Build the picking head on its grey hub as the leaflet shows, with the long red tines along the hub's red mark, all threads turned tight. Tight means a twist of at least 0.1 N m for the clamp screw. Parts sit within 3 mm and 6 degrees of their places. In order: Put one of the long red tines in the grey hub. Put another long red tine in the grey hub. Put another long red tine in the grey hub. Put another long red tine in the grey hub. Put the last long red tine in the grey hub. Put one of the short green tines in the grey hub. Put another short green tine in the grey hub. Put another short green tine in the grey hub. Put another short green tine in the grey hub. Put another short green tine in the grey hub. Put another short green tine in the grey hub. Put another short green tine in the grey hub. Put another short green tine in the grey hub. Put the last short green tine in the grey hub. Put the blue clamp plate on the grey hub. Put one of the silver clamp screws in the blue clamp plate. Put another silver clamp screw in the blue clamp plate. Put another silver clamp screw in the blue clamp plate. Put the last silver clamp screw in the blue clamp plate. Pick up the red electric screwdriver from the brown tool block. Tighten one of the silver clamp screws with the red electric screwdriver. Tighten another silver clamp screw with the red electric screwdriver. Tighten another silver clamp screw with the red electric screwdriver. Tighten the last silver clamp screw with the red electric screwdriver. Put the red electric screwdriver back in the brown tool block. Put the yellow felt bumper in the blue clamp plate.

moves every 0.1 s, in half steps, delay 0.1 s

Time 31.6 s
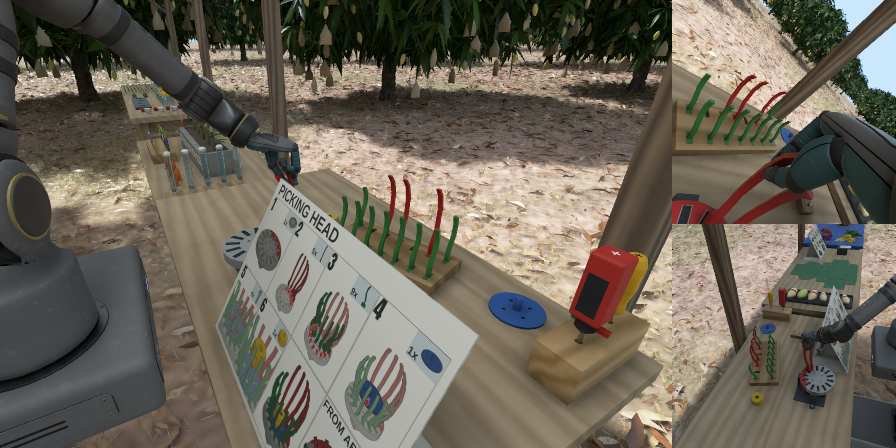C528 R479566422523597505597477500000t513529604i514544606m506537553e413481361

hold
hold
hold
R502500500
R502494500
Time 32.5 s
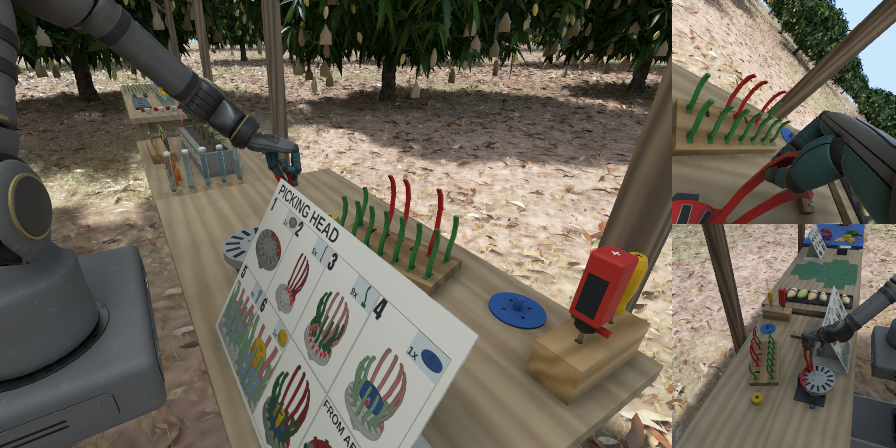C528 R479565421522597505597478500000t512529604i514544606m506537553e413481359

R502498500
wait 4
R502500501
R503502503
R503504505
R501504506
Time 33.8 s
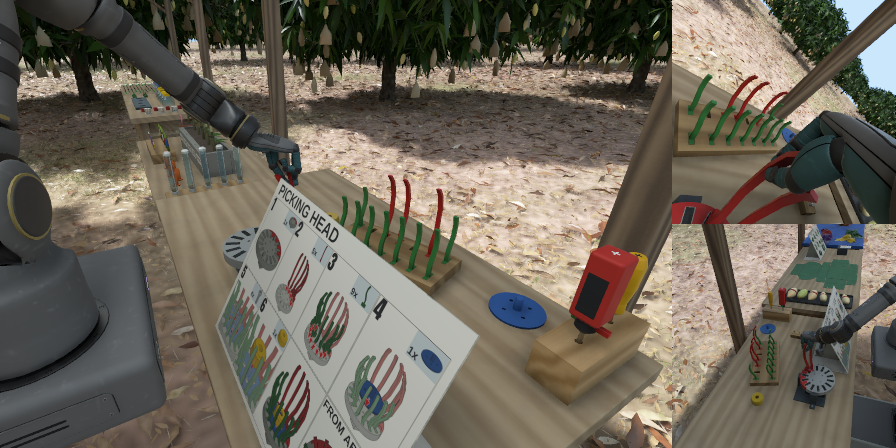C528 R479566423522597505597478500000t512529604i514544606m506537553e413482361

R501514496502500501500
R502516493504500501500t502509497
R503518489507500502500
R503518489507500502500
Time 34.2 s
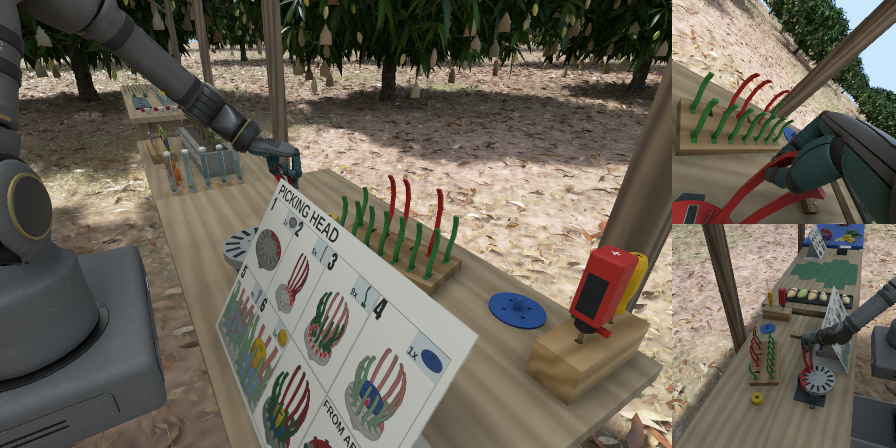C528 R479569422522597506598478499000t513529604i514544606m506537553e412482362

hold
hold
hold
hold
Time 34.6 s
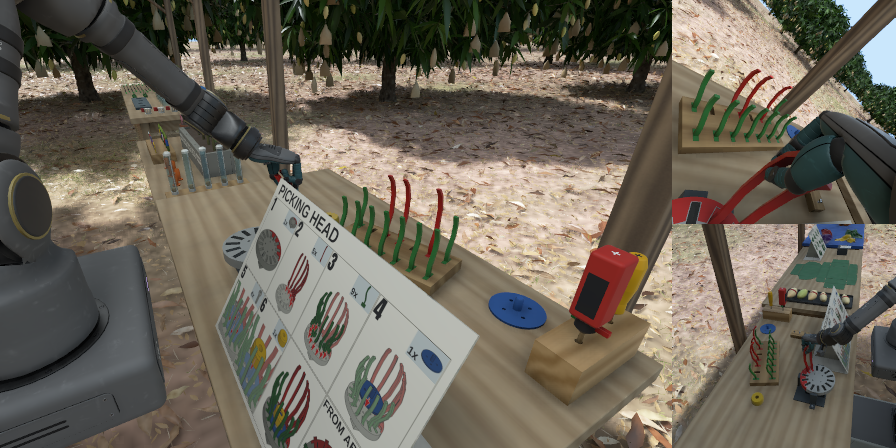C528 R479571421521597508598479499001t513528605i514544606m506537553e412482362

Rt501505499i501497499
Rt500501500i500501500
R502498500t500499500
R500494498t500499500i499502501
R496482499t500498500i499503501
R489466497t500498499i499504500
R481444497t500492499i499512499m500499503
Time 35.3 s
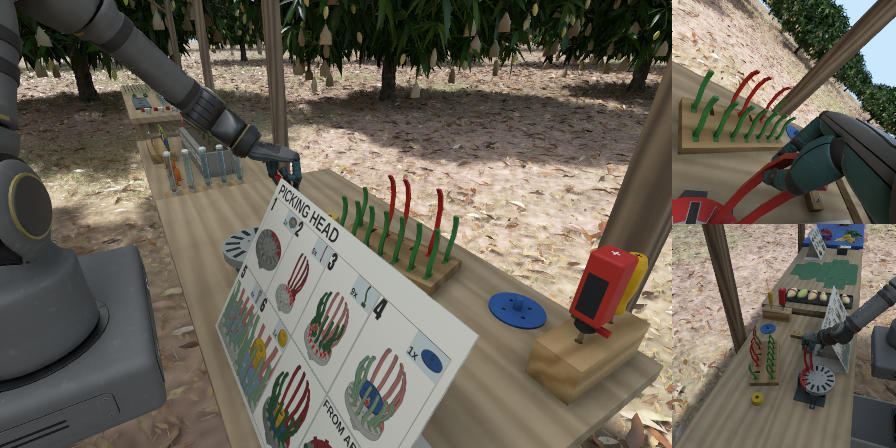C528 R478568422521597508598479499004t512525605i513547606m506537553e412481360

R476428496t500491500i499513499m500499506
R481428499t500494500
R496442499t500499500i500505499
R532462502t500502500i500501500m500500502
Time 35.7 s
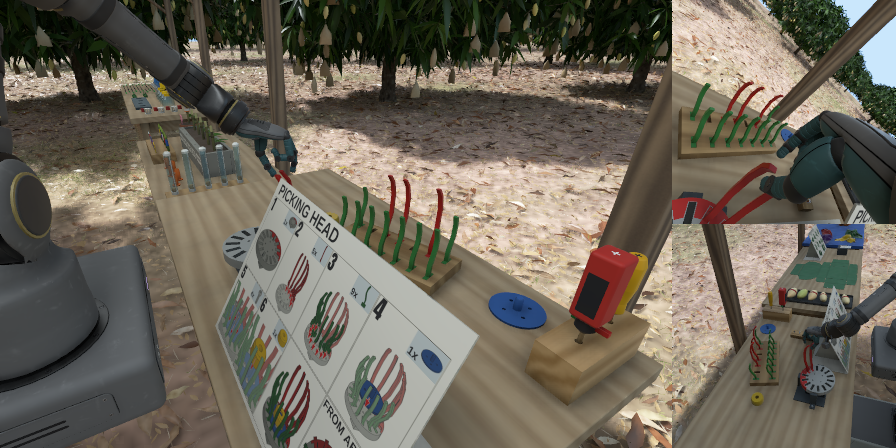C528 R475557421521597509598479499017t512518604i513559605m506536559e413477352

R567480506m500500502
R608494510498498499500
R633504512491492496500m500500502
R646510515477478489500
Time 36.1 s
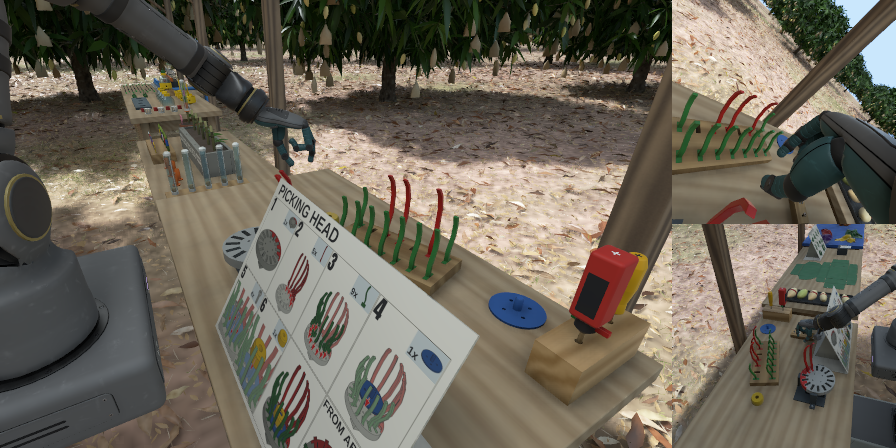C528 R490554423521597507598478500015t512520604i513559606m506536561e417479357

R651514518463464485500
R651518518451454477500m500501501
R651520518448450474500
R648524516449448470500
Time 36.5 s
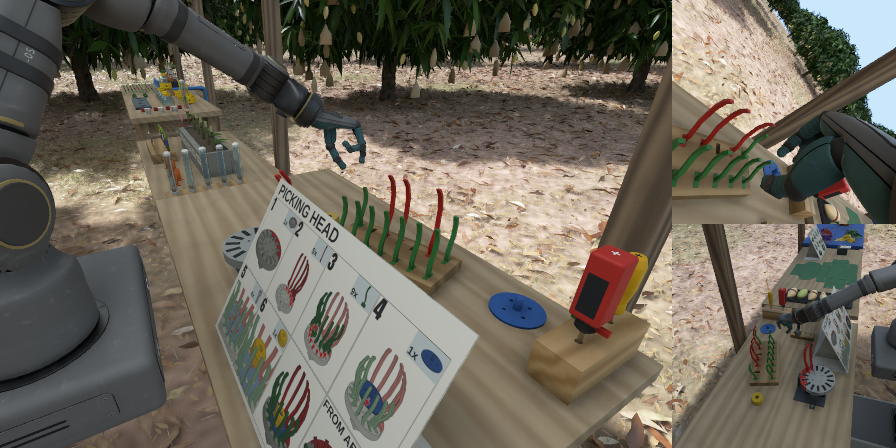C528 R516557425532594488592472529015t512520604i513559606m506537562e427488369

R646528515452448467500
R637532513458452465500
R627534513463456466500
R607538516475468473500
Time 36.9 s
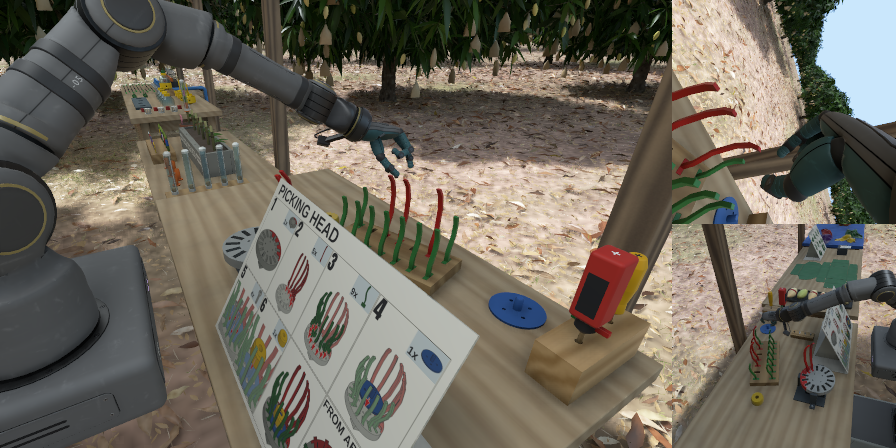C528 R540562428554581477573468561015t512520604i513559606m506537562e439501376

R587542517483478484500
R560542518494488491500
R536538514
R517526508
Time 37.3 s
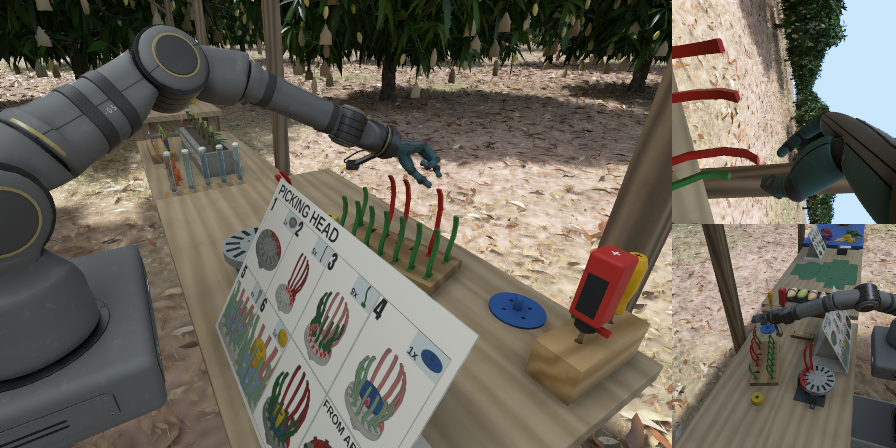C528 R553569430562575477564468570015t512520604i513559606m506537562e447513379

hold
hold
hold
hold
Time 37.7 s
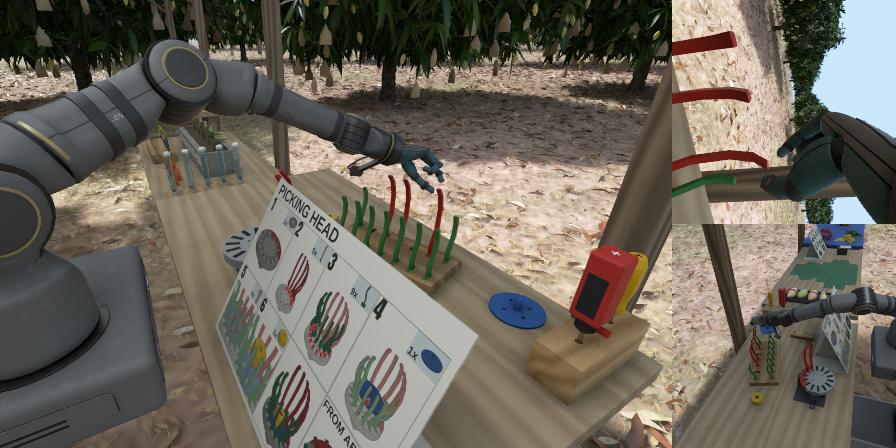C528 R553570431563575477564467570015t512520604i513559606m506537562e448515379

hold
hold
R500498500
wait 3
R507514502500502498500t500502500i500496500
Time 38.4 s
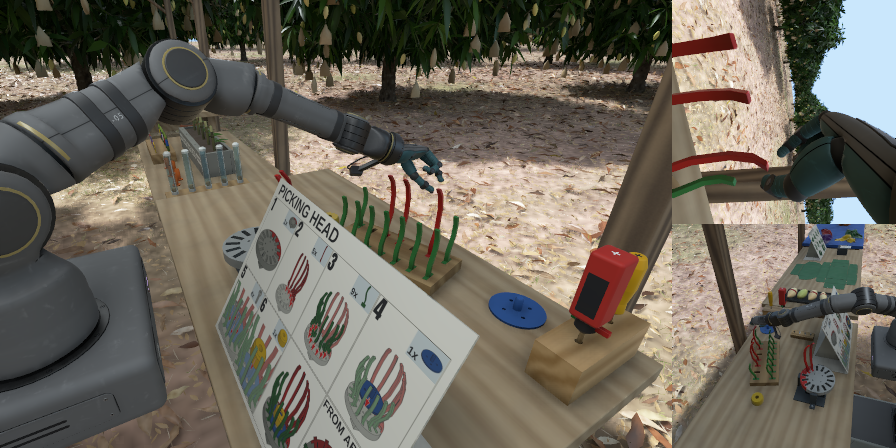C528 R553570431563575477564467570015t512520604i513559606m506537562e448515379

R510528506500504498500t500504500i500494500
R514536507t500504500i500494500
R514532507t500504500i500494500
R512526507t500504500i501494500
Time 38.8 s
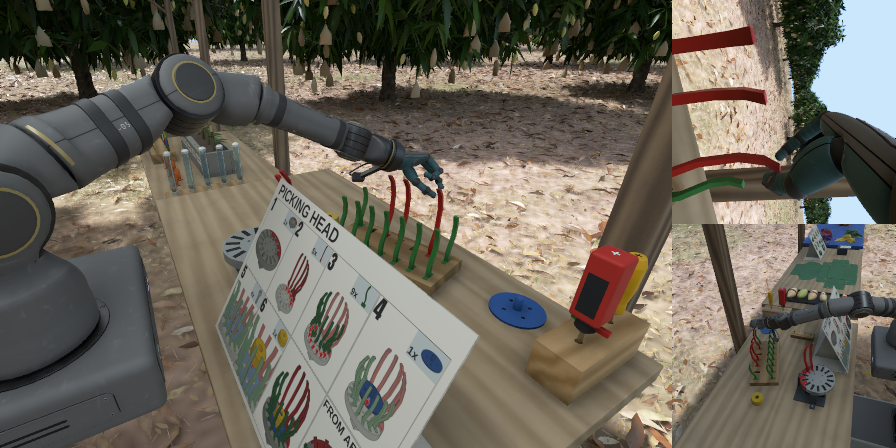C528 R555575433563574476565467569008t513524604i513552606m506537562e451521380

R512524507i501494500
R510522506t500504500i501493500
R509518504t500504500i501494499
R507510502t500504500i501495499
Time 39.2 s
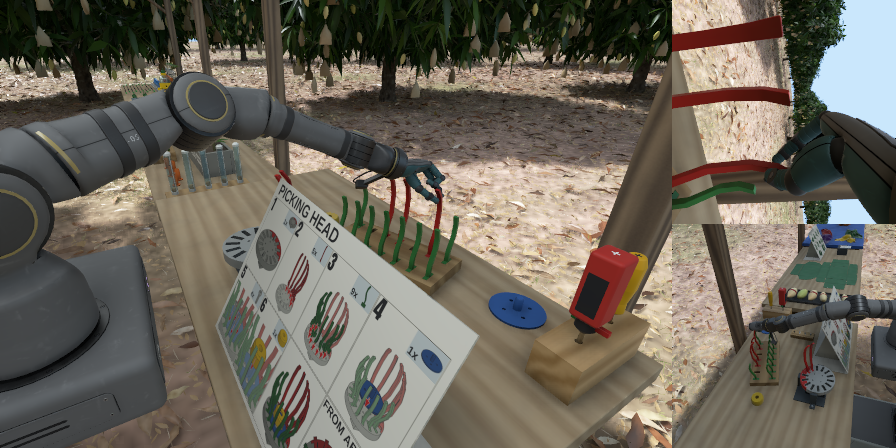C528 R557579434563574476565467569001t513528604i514546606m506537562e453526379

Rt500501500
Rt501505498i501492497m500500498
R501498498t501506498i501489497m500500497
R501486498t501507498
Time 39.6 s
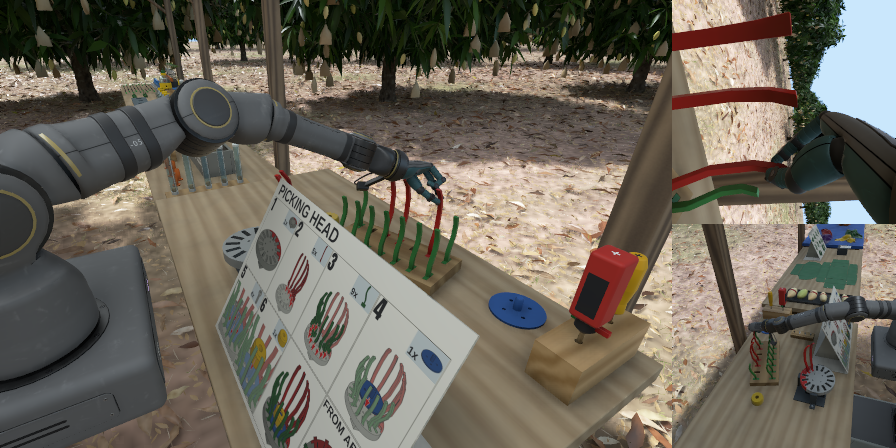C528 R557580434563574476565467569000t512529604i514545606m506537561e454527379

R501468498t502508498m500500497
R500446498
R494428500502502500500t501508498m500500497
R478406503500508500500
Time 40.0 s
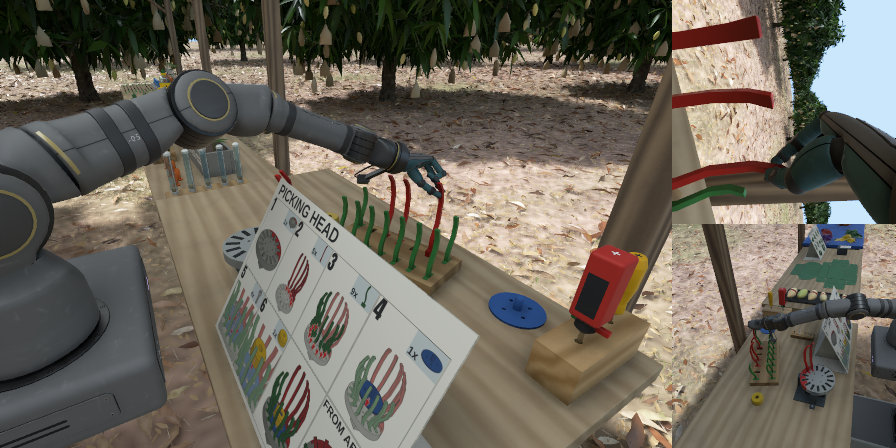C528 R557573434563574476565467569000t513528605i514544606m506537558e453522378

R461386508500516500500
R435376510499524502500i501492497m500500498
R412378512499530502500
R387402512497534505500
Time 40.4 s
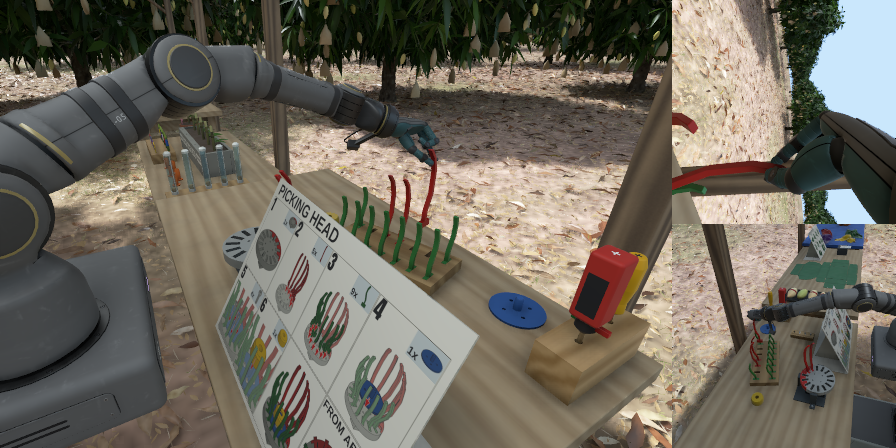C528 R548553436559574469573467560000t512528605i514544606m506537555e448510377

R369432512497534505500m500501498
R354468508497530505500
R346494504499524502500
R344514496e415448490
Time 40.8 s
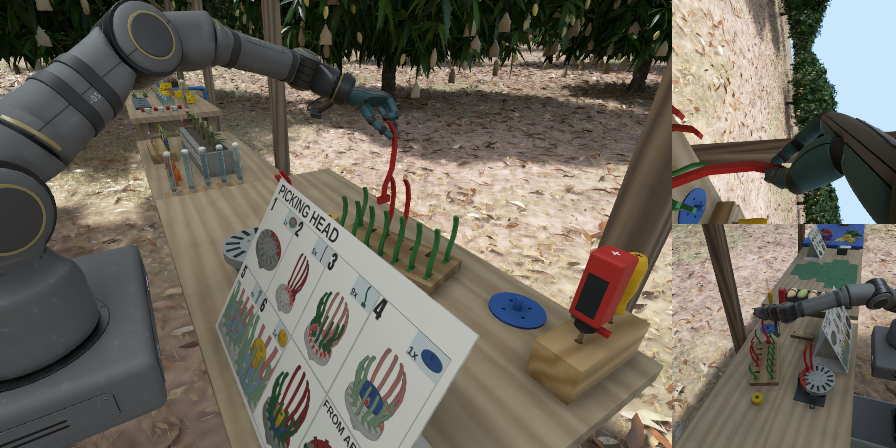C528 R523545437551575458583470547000t512528605i514544606m506538553e434502379

R345524490
R345530483
R346530479
R358532476
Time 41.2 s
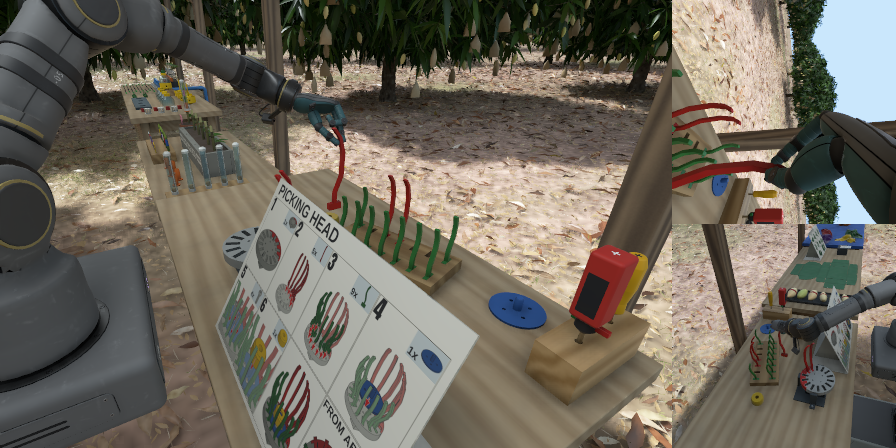C528 R497549435550575457584470545000t512528605i514544606m506538553e420493374

R376532473498502500500
R403534477
R430536483
R460538489
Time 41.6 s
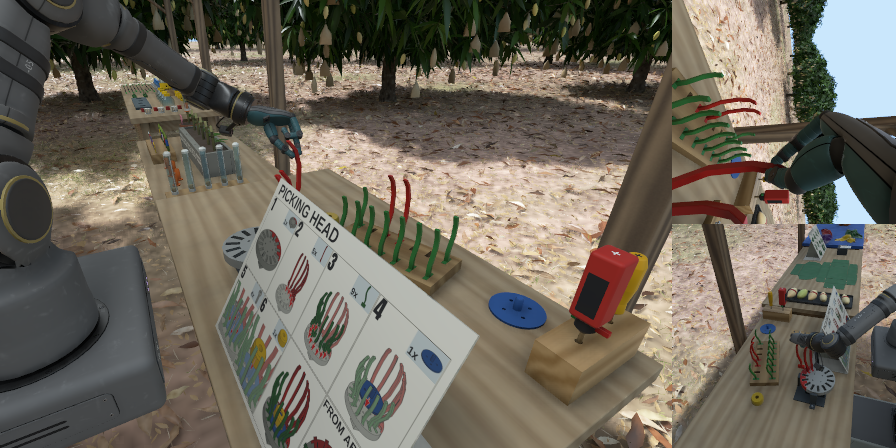C528 R478555431550575456584470545000t512528605i514544606m506538553e412489371

R482536494
R495524497
hold
hold
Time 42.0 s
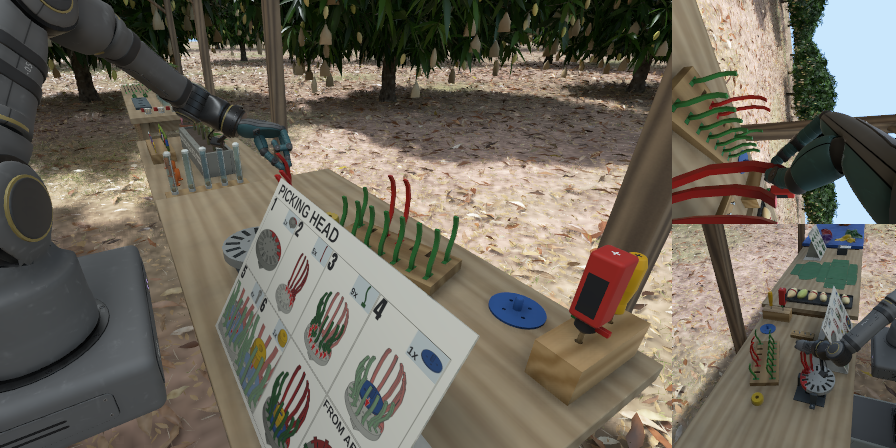C528 R475559431550575456584470545000t512528605i514544606m506538553e411491372

Rt502509497i501493498
hold
hold
hold
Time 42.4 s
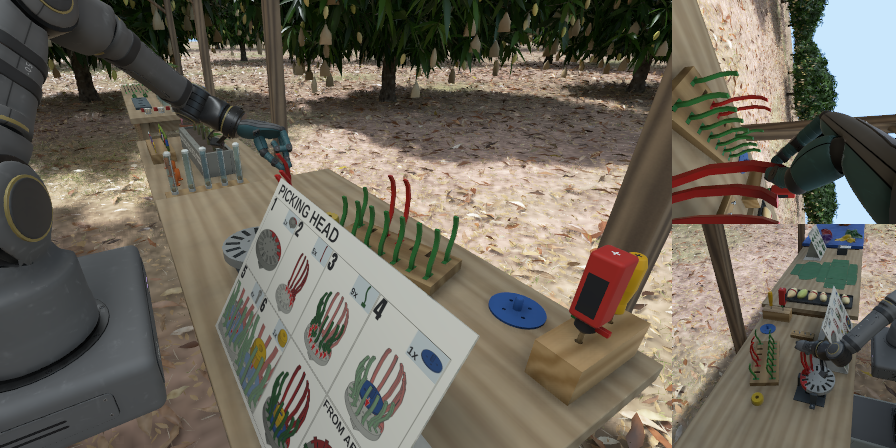C528 R475559431550575456584470545000t513529604i514544606m506538553e411491372

hold
R504500499
hold
hold
